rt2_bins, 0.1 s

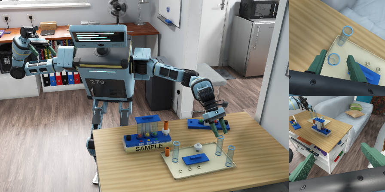R 306 -296 422, 58 69 -42, 81 -53 25, 110. L 608 700 139, 47 39 -79, 64 -77 -1, 50. Base. Camera 1865 409 975, -89 -7 -46, -9 100 1

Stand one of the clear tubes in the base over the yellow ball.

0 128 128 128 128 128 128 0 128 129 124 128 128 128 140 128 128 128
